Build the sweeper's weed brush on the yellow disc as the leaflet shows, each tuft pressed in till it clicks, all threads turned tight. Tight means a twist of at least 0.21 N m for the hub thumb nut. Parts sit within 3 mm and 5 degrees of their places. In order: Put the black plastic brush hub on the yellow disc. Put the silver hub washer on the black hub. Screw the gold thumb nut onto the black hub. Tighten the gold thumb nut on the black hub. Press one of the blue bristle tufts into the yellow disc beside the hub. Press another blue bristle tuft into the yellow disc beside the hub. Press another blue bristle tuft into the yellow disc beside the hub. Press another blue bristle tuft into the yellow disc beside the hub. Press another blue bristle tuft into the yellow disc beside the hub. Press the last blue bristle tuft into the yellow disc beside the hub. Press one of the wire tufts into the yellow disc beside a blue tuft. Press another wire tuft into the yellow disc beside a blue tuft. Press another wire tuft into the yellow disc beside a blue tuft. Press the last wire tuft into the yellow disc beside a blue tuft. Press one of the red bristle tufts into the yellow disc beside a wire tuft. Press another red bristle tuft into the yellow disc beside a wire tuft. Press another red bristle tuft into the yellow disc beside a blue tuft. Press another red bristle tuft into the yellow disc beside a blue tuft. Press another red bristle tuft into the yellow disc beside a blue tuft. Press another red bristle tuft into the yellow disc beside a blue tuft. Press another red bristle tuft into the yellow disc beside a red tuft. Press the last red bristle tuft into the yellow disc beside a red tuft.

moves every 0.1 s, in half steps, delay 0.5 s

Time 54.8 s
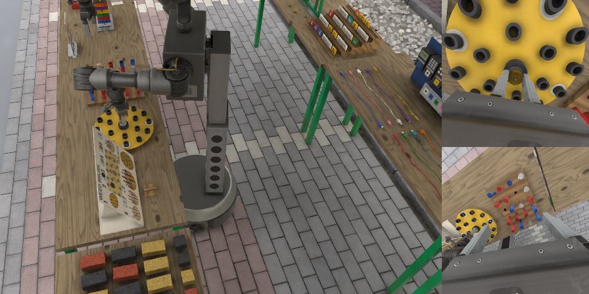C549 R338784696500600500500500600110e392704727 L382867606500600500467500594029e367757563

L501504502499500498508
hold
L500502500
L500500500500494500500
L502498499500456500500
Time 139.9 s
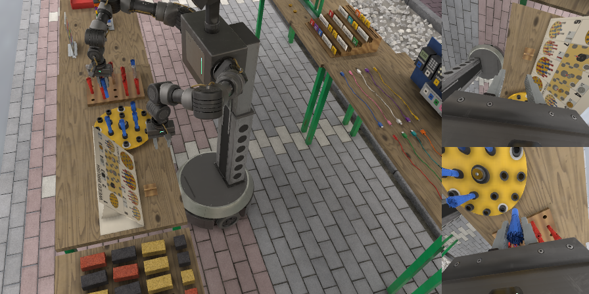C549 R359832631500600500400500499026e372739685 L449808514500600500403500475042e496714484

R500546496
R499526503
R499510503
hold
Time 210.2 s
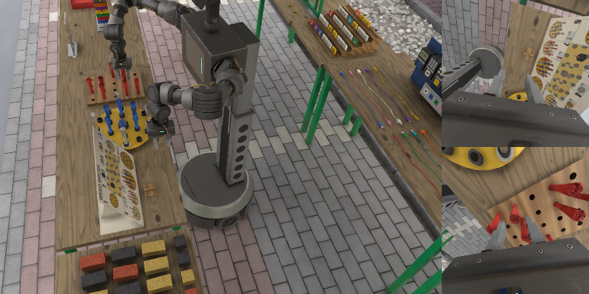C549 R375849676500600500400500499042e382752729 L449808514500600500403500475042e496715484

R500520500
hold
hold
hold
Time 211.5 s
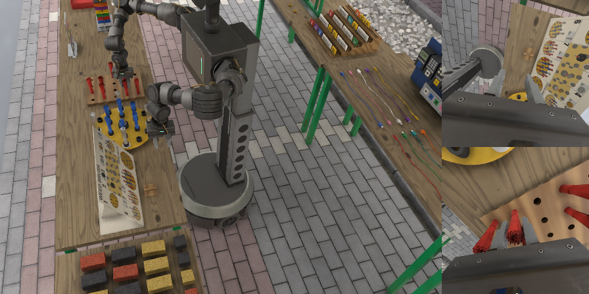C549 R375865676500600500400500499026e381761726 L449808514500600500403500475042e496715484

hold
R502500499
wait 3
R499462498
R501424494
R506394482
R513392471e496436490
R517398452e487434468
R522408432
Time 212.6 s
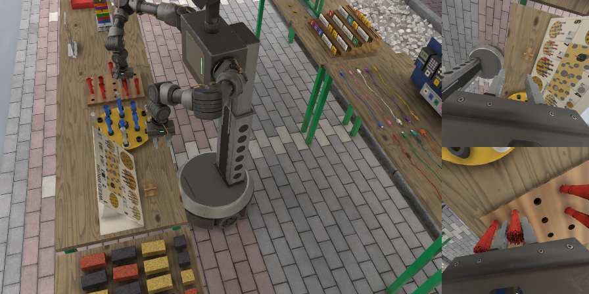C549 R375863676500600500400500499026e381760726 L449808514500600500403500475042e496715484

R528422417
R532434407e475434407
R535446401e479436393
R536454398e484444390
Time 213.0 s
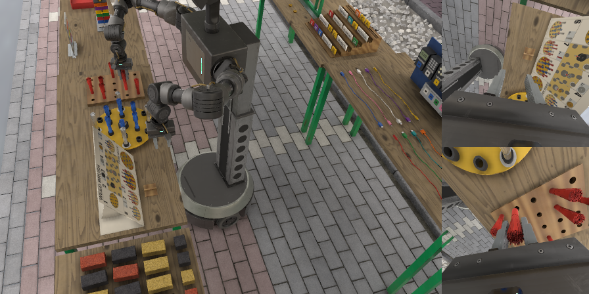C549 R377843671499600500400499499026e381748726 L449808514500600500403500475042e496714484

R538464394e487464388
R539470391e492470385
R539478391e498478383
R538482390e503484387
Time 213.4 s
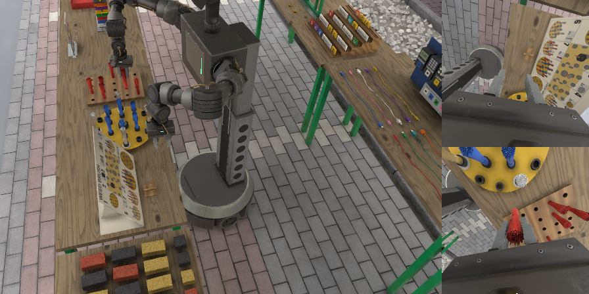C549 R382829653499600500400499499026e376736708 L449808514500600500403500475042e496715484

R538484390e510488388
R539486389e518488388
R540488390e525490388
R539492391e530496392
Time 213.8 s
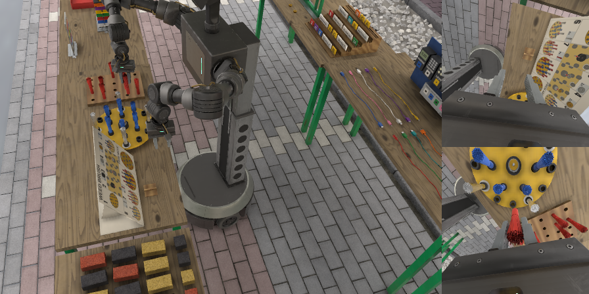C549 R390823632500600500400500499026e374729685 L449808514500600500403500475042e496714484

R539500391e532504396
R537514392e536516395
R534540403e535534401
R528566419e528552417
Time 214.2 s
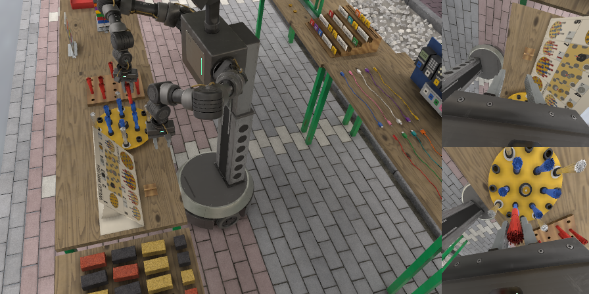C549 R397820610500600500400500499026e377727662 L449808514500600500403500475042e496715484

R518592449e514570442
R507604477e504578465
R501598497e497570483
R499576503
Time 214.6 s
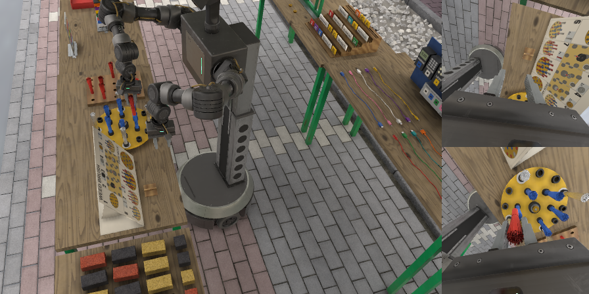C549 R404823589500600501400500499026e384730641 L449808514500600500403500475042e496715484

R499548503
R501528502
R500510500
R500504500
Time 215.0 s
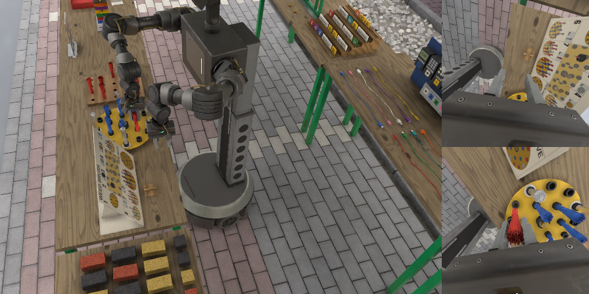C549 R407839582500600501400500499026e386741633 L449808514500600500403500475042e496715484

hold
hold
hold
hold
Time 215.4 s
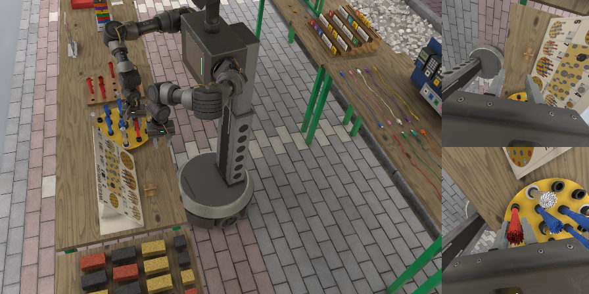C549 R407848582500600500400500499026e386749631 L449808514500600500403500475042e496715484

R499506503
R498512501
R498518501
R498518501
R498520501
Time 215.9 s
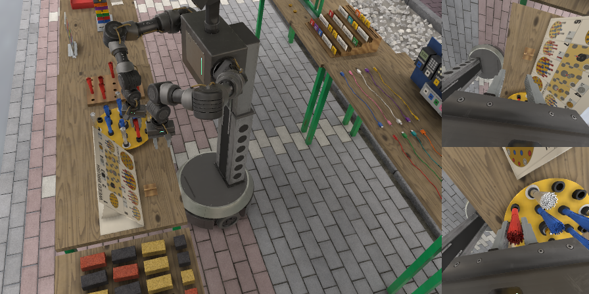C549 R406849582500600500400500499026e386749631 L449808514500600500403500475042e496715484

R500520500
hold
hold
hold
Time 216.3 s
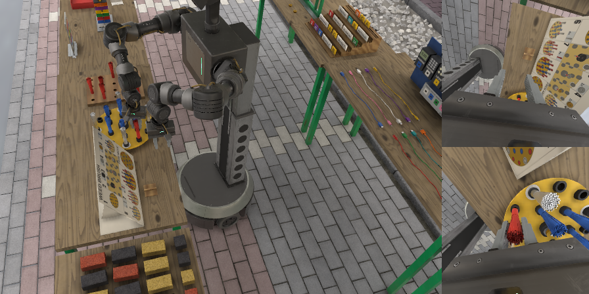C549 R406851582500600500400500499026e386751631 L449808514500600500403500475042e496715484

R500514500
R500526500
R501532502
R501532502
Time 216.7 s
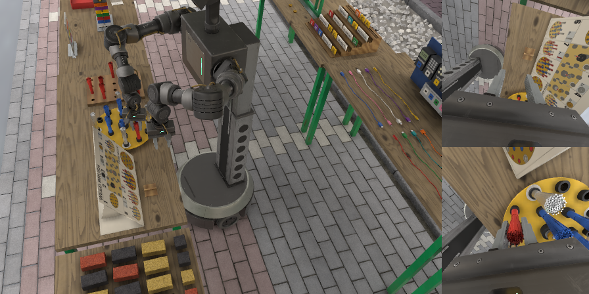C549 R406854582500600500400500499026e386754631 L449808514500600500403500475042e496715484

R498536501501500497500
hold
R499522503
R499508503
R498500501
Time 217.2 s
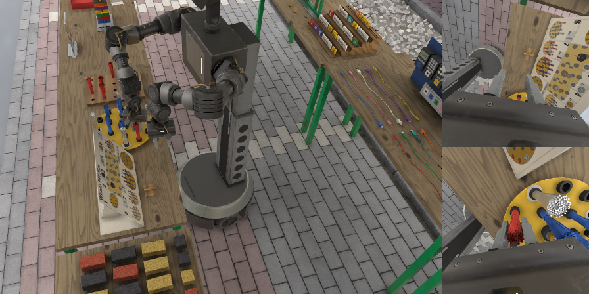C549 R406856582499600500400499499026e386756630 L449807515500600500403500475042e496715484

R498494501e501488497
R498492501
hold
hold
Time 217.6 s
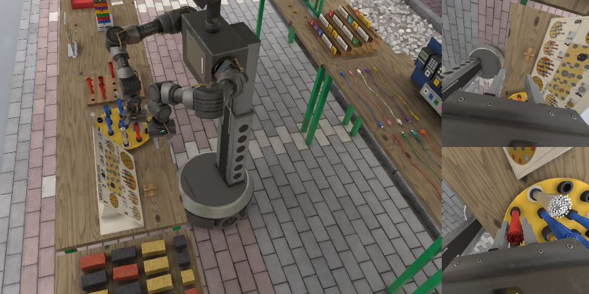C549 R406857582500600499400500499026e386756631 L449808515500600500403500475042e496715484

R498492501500500500516
hold
hold
hold
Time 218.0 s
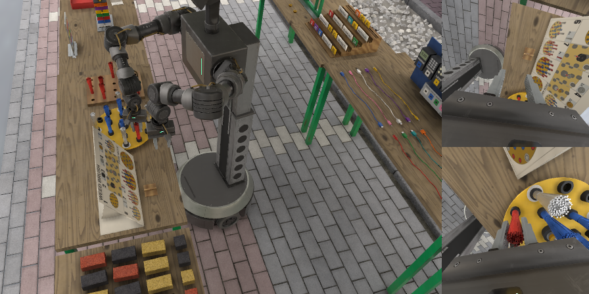C549 R406857582500600500400500499026e386755630 L449808514500600500403500475042e496715484

hold
hold
R500462500
R501422502
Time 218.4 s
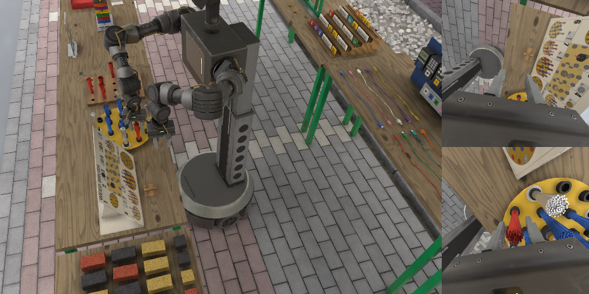C549 R406856582500600500400500499042e386754631 L449808514500600500403500475042e496714484

R498392504
R491394515e495418526
R469418541
R448450568
R433482589
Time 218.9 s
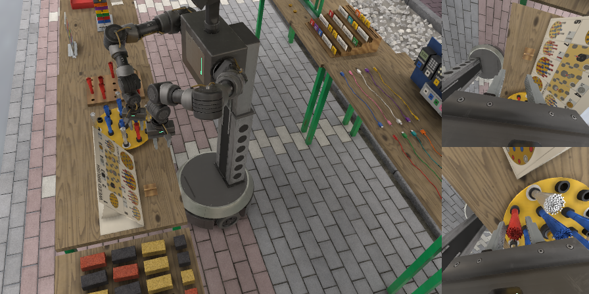C549 R406849582500600500400500499042e386750632 L449808514500600500403500475042e496715484

R429500594
R428510596e466498597
R430510595
R430510593
